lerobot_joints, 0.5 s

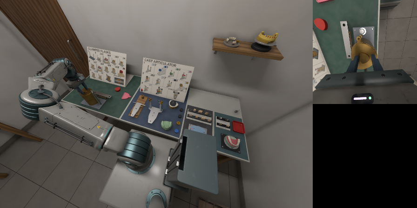R joints -2 66 -66 68 57 78 124, 629 -297 154, 0 -2 -100, 1 100 -2, 39. Torso joints 581. Base. Head -74 54. Camera -55 79 733, 17 -57 -80, -96 -28 0
{"j1.pos": -2.3, "j2.pos": 65.6, "j3.pos": -65.8, "j4.pos": 67.7, "j5.pos": 57.0, "j6.pos": 78.5, "j7.pos": 123.8, "grip.pos": 35, "t1.pos": 580.7, "forward.pos": 0.0, "left.pos": 0.0, "turn_left.pos": 0.0, "pan.pos": -73.5, "tilt.pos": 53.5}

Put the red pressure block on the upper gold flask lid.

{"j1.pos": 4.5, "j2.pos": 63.8, "j3.pos": -64.0, "j4.pos": 68.4, "j5.pos": 55.0, "j6.pos": 77.5, "j7.pos": 106.3, "grip.pos": 56, "t1.pos": 580.6, "forward.pos": 0.2, "left.pos": 0.0, "turn_left.pos": 0.0, "pan.pos": -73.5, "tilt.pos": 53.5}
